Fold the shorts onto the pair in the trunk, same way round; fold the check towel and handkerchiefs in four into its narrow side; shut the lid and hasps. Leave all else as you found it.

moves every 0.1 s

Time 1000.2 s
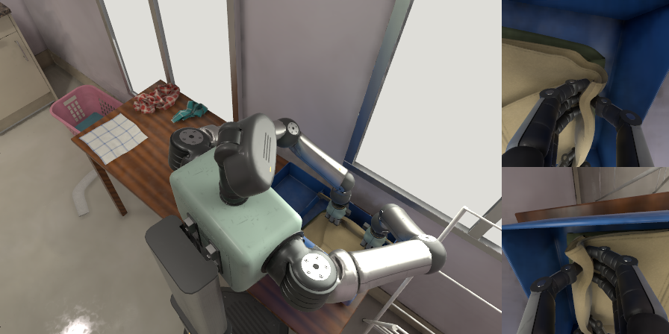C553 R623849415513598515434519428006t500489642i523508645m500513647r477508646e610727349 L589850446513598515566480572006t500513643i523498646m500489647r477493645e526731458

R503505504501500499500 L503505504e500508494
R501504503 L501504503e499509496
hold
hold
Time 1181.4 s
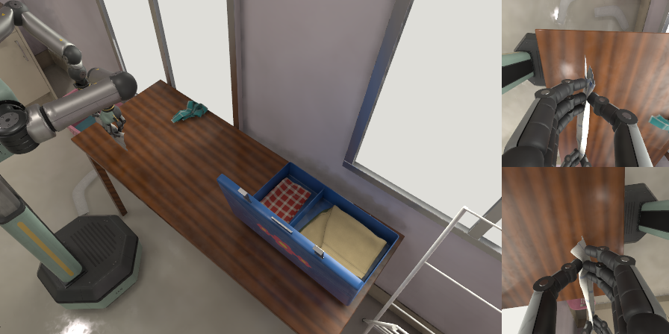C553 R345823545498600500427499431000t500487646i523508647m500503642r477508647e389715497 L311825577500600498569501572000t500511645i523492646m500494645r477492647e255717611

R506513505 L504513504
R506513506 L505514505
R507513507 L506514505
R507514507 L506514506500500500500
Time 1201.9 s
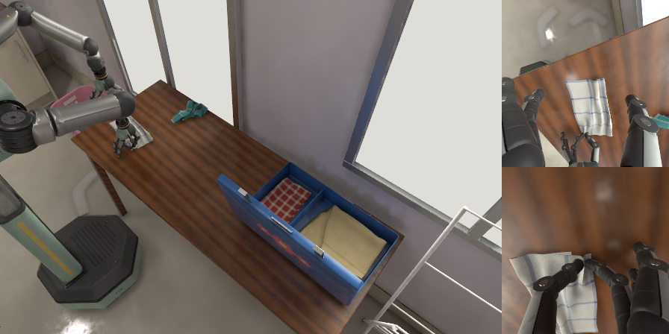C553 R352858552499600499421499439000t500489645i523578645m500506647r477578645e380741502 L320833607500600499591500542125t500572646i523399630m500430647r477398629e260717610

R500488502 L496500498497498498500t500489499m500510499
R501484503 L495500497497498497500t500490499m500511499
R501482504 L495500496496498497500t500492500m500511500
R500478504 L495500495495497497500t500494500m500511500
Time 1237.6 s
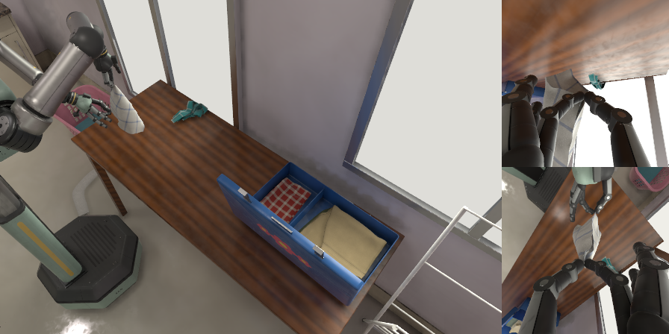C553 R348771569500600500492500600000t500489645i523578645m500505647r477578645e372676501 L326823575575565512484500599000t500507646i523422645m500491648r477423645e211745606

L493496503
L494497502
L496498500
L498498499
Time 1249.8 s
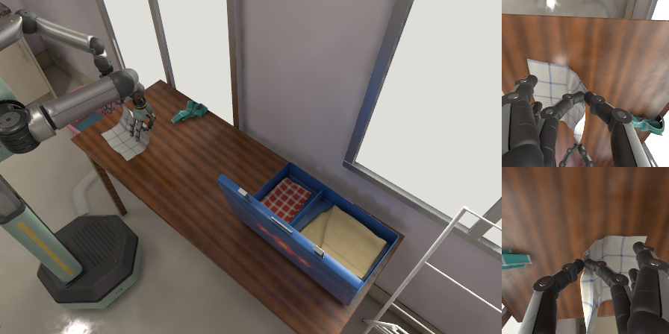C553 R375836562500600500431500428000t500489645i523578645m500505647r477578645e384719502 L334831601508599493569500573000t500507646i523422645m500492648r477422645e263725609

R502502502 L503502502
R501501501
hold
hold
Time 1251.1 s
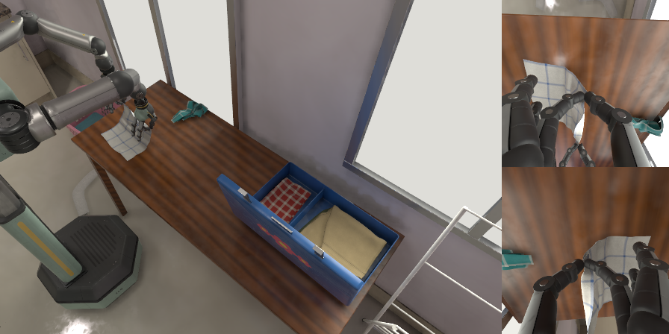C553 R376836563500600501431500428000t500489645i523578645m500505647r477578645e384720503 L335832602508599493569500573000t500507646i523422645m500492648r477422645e263725608

R495499495 L495499496
R493499494 L492499494
R491499493 L490499492e496497502
R489499491500499500500 L488499491
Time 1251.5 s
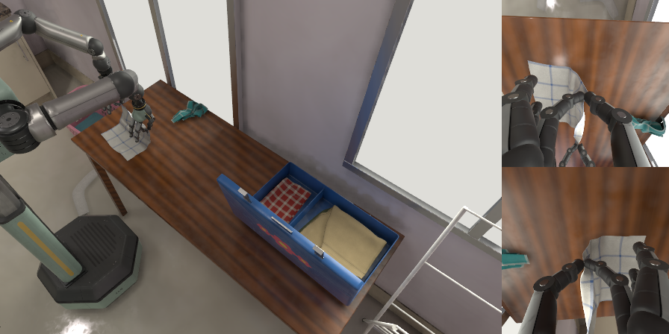C553 R373837561500600501431500428000t500489645i523578645m500505647r477578645e385719502 L332832600508599493569499573000t500507646i523422645m500492648r477422645e261725609

R488499489 L485500490
R487500488 L484501488
R485501487499500500500 L482502487
R486501487 L483502486
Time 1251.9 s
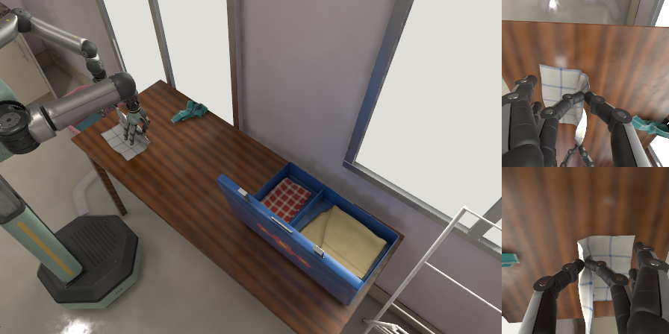C553 R368837557500600500431500427000t500489645i523578645m500505647r477578645e386719500 L325833596508599493569499573000t500507646i523422645m500492648r477422645e255725611

R487501487 L484503486500500501500
R488502488498500502500 L486504486498500503500
R490502488496499504500 L487504486497500504500
R492503490495499505500 L489506487496499505500
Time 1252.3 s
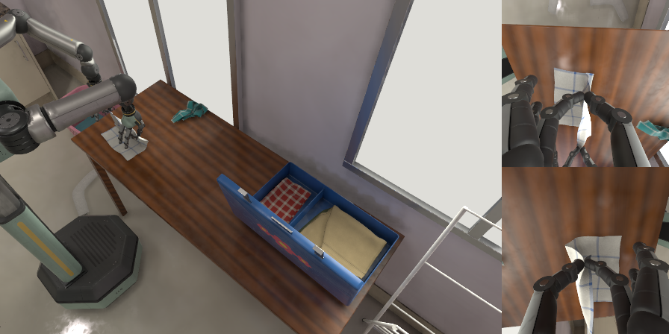C553 R362838552497600497432496427000t500489645i523578645m500505647r477578645e386720500 L319834590505599491569503573000t500507646i523422645m500492648r477422645e253726612

R492504490495500505500 L489508486495499506500
R491505490495499504500 L489510486495500506500
R492506490495499504500 L489510487496500506500
R492507490495500505500 L489511487496500506500
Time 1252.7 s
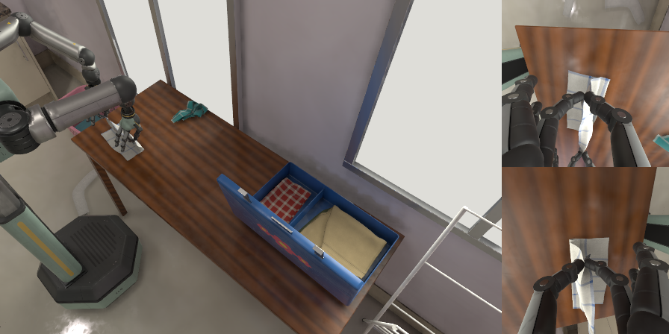C553 R359840548491599489433485427000t500489645i523578645m500505647r477578645e386723500 L314839584496599484567515573000t500507646i523422645m500492648r477422645e255729611

R492507490496499505500 L490512487496499505500
R491509489497499503500 L490513488498499503500
R491510489 L489514488
R492510491e497506503 L490513489
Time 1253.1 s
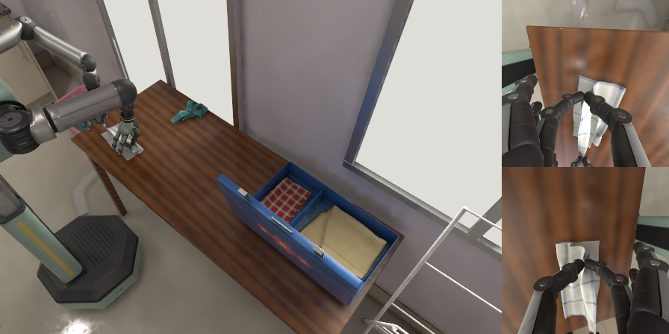C553 R355845543486598484435479427000t500489645i523578645m500505647r477578645e385727501 L309845579491598480565521573000t500507646i523422645m500492648r477422645e256734610

R493510492 L492512491
R494509492 L494511492
R495508493 L495509494m500524487
R497506495 L497506495
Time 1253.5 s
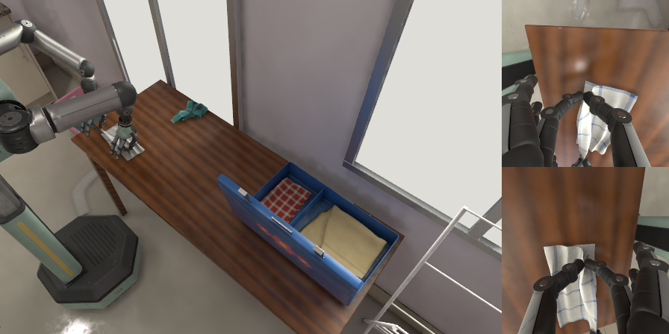C553 R353849541486598484435479427000t500489645i523578645m500505647r477578645e385729501 L306850576491598480566521573000t500506646i523422645m500491648r477422645e255737609

R497504496 L497504496
L498502498
R499500498
hold
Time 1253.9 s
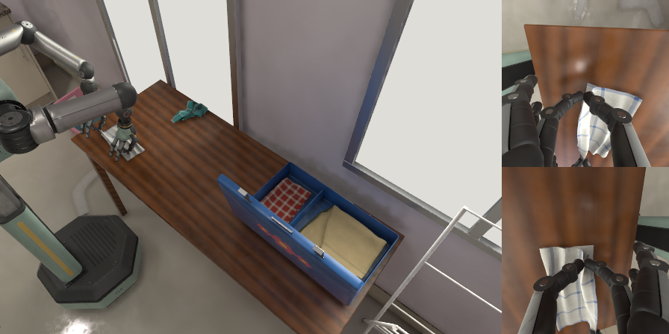C553 R352850540486598484435479427000t500489645i523578645m500505647r477578645e385730501 L306851576491598480566521573000t500506646i523422645m500491648r477422645e255738609

hold
hold
R501498500 L501497500
R502496502 L502495501
R503494503501500499500 L503493503
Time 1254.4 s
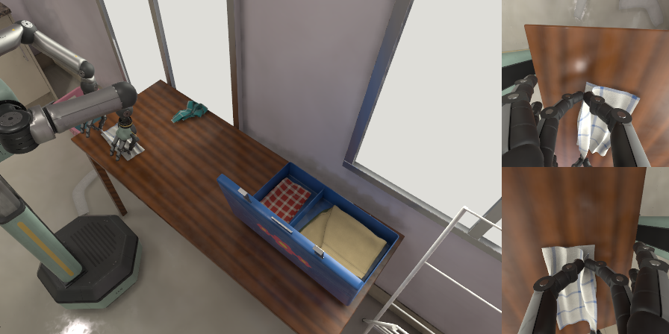C553 R353849541486598485435479427000t500489645i523578645m500505647r477578645e385729501 L306850576491598480566520573000t500506646i523422645m500491648r477422645e255737609

R504493504 L505491505501500499500
R505491505501500499500 L507489506
R506490507501500499500 L508488507501500499500
R507489508502500499500 L509487509501500499500
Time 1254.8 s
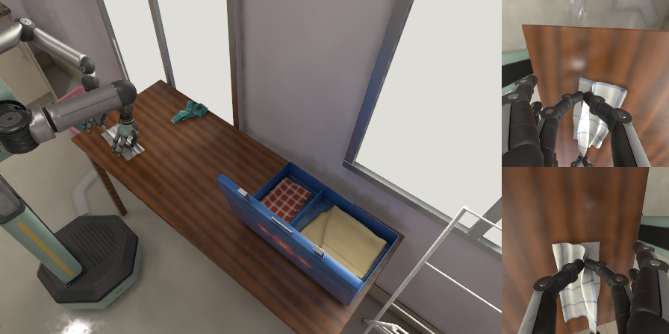C553 R355846543488598486434481427000t500489645i523578645m500505647r477578645e385727501 L309846579493598481566519573000t500506646i523422645m500491648r477422645e256735609

R509489509502500499500 L510486511502500498500e505488501
R510490510502500498500 L511486512
R510490511 L512486512502501499500
R510492510501500499500 L512488512
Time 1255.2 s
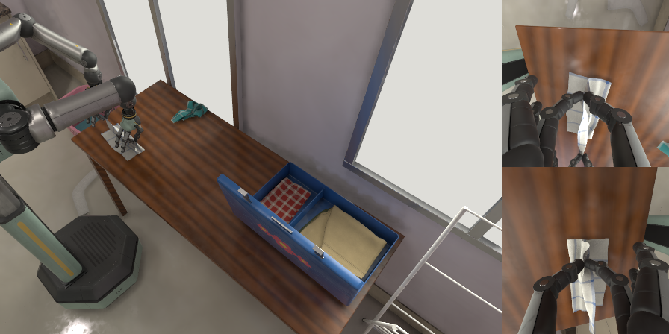C553 R360841549490599489434485427000t500489645i523578645m500505647r477578645e385724501 L315840585495599484567515573000t500506646i523422645m500491648r477422645e257730610

R510493510501500499500 L512489513501500499500
R510494511 L512491513
R511494512 L512491513
R511494512 L513491513
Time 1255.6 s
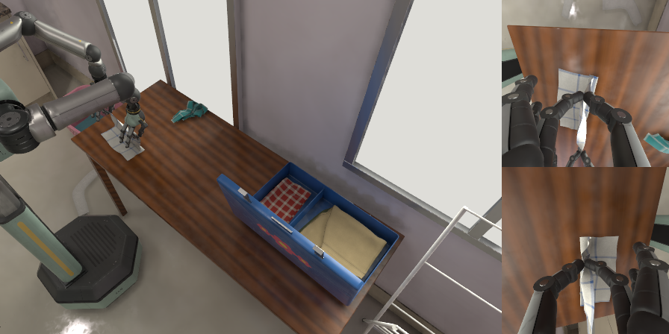C553 R365839554490599489434485426000t500489645i523578645m500505647r477578645e383722503 L321836592495599484567515573000t500506646i523422645m500491648r477422645e260727609

R511494512 L514492514
R511495511 L513493514
R512496512 L513493514
R511497511 L512494513
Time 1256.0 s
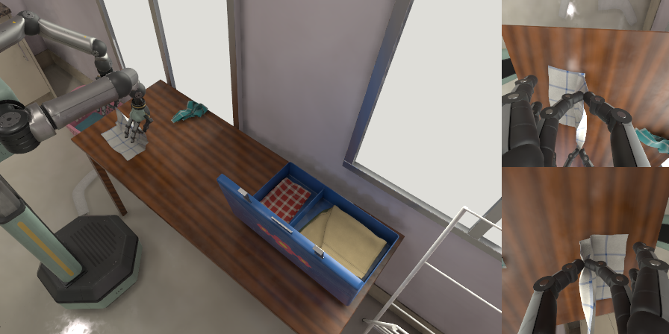C553 R370837560490599489434485426000t500489645i523578645m500505647r477578645e381722506 L327833598495599484567515573000t500506646i523422645m500491648r477422645e265726608

R509498509 L511495512
R507498508 L509496510
R506498506e494508504 L507497507
R505499504 L505498505
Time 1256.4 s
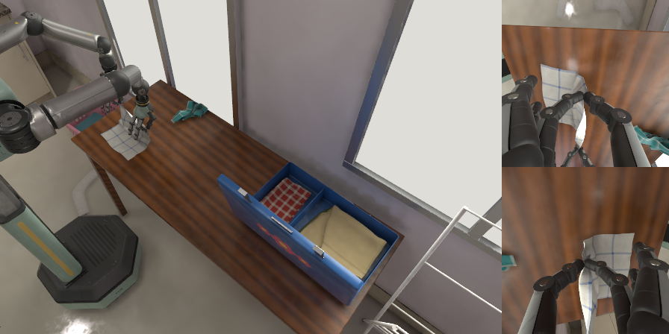C553 R373837563490599489434485426000t500489645i523578645m500505647r477578645e378724508 L331832603495599484567515573000t500506646i523422645m500491648r477422645e269725606

R503499502 L504498503
R501499500 L502498501
hold
hold
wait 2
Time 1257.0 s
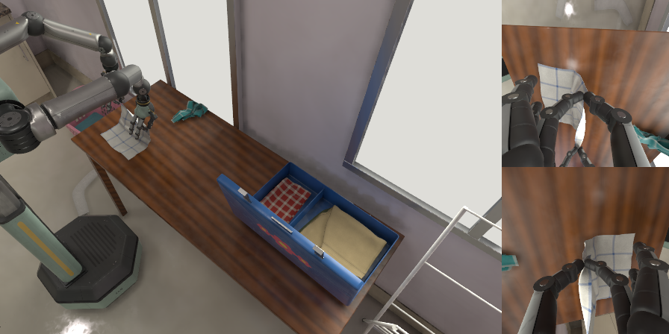C553 R374837564490599489434486426000t500489645i523578645m500505647r477578645e378724509 L332832604495599485567515573000t500506646i523422645m500491648r477422645e270725606

R498500498 L498500497
R497500497 L496500496
R495500496 L494501495
R494501495 L492501494501500499500
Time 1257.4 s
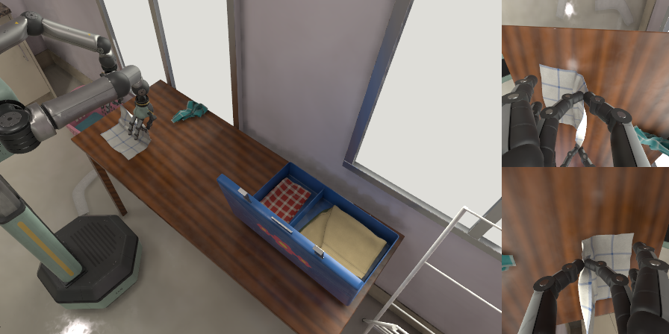C553 R372837563490599489434486426000t500489645i523578645m500505647r477578645e378724508 L330833602496599485567514573000t500506646i523422645m500491648r477422645e269725606

R492502494501501500500 L490502492
R491503493 L489502491
R492503492 L488503490
R491505490 L488505489
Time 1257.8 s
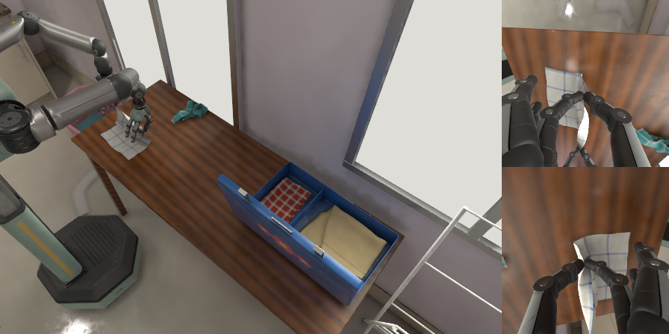C553 R369839561490599490433486427000t500489645i523578645m500505647r477578645e380725506 L325834599496599485567513573000t500506646i523422645m500491648r477422645e264726608

R491506490 L488506488
R492506490 L489507487
R492507490 L490509487
R491508489 L490510488
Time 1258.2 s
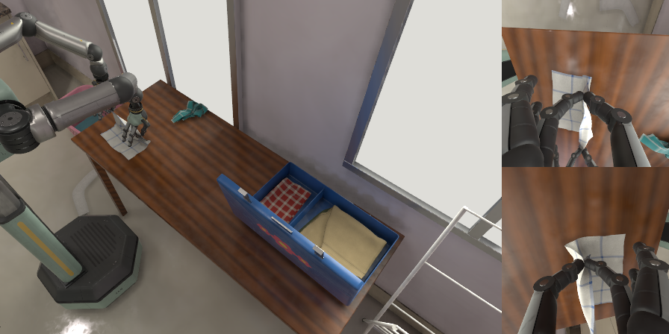C553 R366842557490599490433486427000t500489645i523578645m500505647r477578645e382727504 L321838594496599485567513573000t500506646i523422645m500491648r477422645e260728609

R492508489 L490510488e499504500
R492507490 L491511488
R493508490 L491511488
R493508490 L491511488
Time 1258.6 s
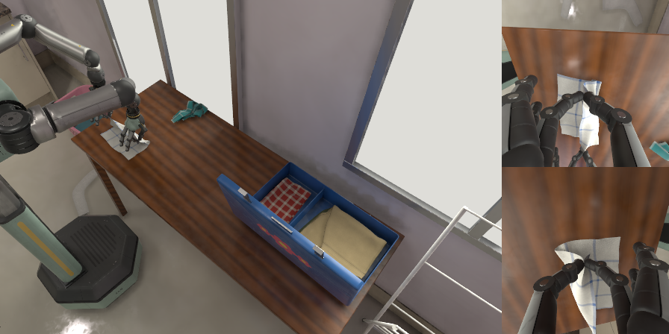C553 R362846553490599490433486427000t500489645i523578645m500505647r477578645e383729503 L317843590496599485567513573000t500506646i523422645m500491648r477422645e259731609

R492508490 L491511488
R492509490 L490512489
R493509490 L490512489
R493509491 L492512489
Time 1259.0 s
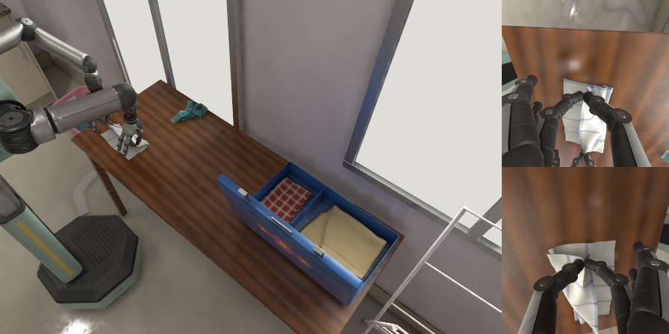C553 R359851549490599490433486427000t500489645i523578645m500505647r477578645e383732501 L313849584496599485567513573000t500506646i523422645m500491648r477422645e257734609

R492510490 L491513488
R493509490 L491512489
R493508491 L491511489
R493507491 L492510489
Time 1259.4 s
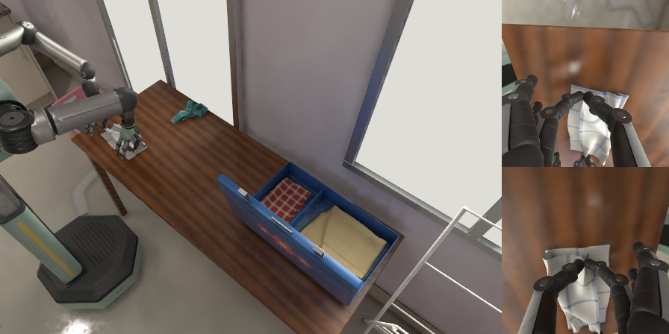C553 R355855545490599490433486427000t500489645i523578645m500505647r477578645e384735500 L309855580496599485567513573000t500506646i523422645m500491648r477422645e255738609

R493505490 L492508489
R493503491 L492506490
R494502492 L493504491
R495501493 L494502492
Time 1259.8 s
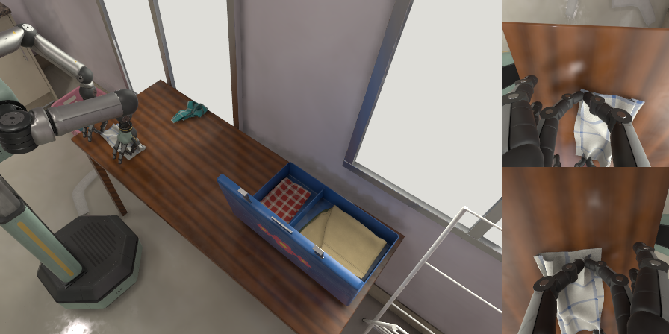C553 R353857542490599490433486427000t500489645i523578645m500505647r477578645e384736499 L306858576496599485567514573000t500506646i523422645m500491648r477422645e254741608

R496501495 L495502494
R497500496 L496501496
hold
hold
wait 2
